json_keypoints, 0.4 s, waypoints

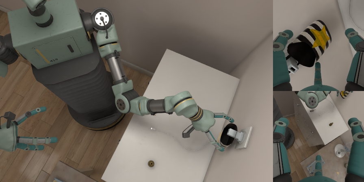R 449 -95 381, 5 78 -63, 99 -9 -4, 142, tips 0 -82 147, 71 41 147, -71 41 147. L 637 523 227, 55 55 -63, -44 -45 -78, 131, tips 0 75 147, 61 -39 148, -61 -38 148. Camera 647 180 1111, -31 9 -95, 32 95 -1
{"right": {"points": [442.8, -188.7, 456.2, 368.0, -87.7, 384.2, 529.2, -103.0, 377.7], "thumb": [0.0, -81.8, 146.7], "index": [70.7, 40.8, 146.7], "middle": [-70.7, 40.8, 146.7]}, "left": {"points": [570.8, 457.2, 302.0, 604.4, 488.8, 168.0, 670.3, 556.8, 285.4], "thumb": [0.0, 75.2, 147.0], "index": [61.4, -38.7, 148.1], "middle": [-61.5, -38.4, 148.3]}}

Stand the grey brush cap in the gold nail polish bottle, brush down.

{"right": {"points": [443.2, -189.4, 456.3, 368.4, -88.4, 384.2, 529.7, -103.7, 377.9]}, "left": {"points": [563.6, 449.4, 310.5, 596.8, 480.5, 175.7, 663.6, 549.4, 294.7], "index": [65.2, -37.7, 146.3], "middle": [-64.4, -37.3, 146.5]}}
